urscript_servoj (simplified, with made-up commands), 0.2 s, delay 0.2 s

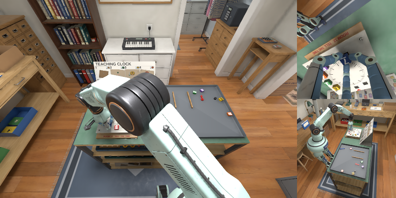R joints -51 47 77 -8 56 25, 374 450 80, -1 -7 -100, 86 51 -4, 23, tips 0 -20 147, 13 7 145, -20 11 147. Torso joints 304. Base. Head 0 50. Camera 47 210 702, 64 0 -77, 0 -100 0
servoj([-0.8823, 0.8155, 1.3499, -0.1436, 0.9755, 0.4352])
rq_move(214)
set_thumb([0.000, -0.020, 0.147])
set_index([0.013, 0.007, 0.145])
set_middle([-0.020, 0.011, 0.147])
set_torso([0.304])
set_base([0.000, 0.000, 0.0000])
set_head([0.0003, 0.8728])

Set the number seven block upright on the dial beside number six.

servoj([-0.8880, 0.8366, 1.3432, -0.1586, 0.9636, 0.4515])
rq_move(241)
set_thumb([0.000, -0.015, 0.145])
set_middle([-0.015, 0.007, 0.145])
set_head([0.0016, 0.8731])
